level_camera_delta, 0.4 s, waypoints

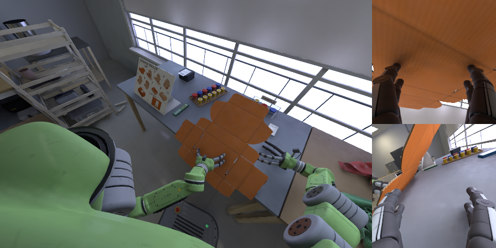R 449 661 328, -76 16 63, 64 34 69, 126, tips 18 -74 146, 18 74 147, -18 74 147, -18 -74 147. L 141 677 306, 43 56 71, -90 26 34, 126, tips 19 75 146, 18 -75 146, -18 -74 147, -18 74 147. Base. Camera 1495, 0 78 62, 100 0 0

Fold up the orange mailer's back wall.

R445504552500500500500t500501500i500500500m500500500r500500500 L502506501498501497493t504492502i500504502 B500500500
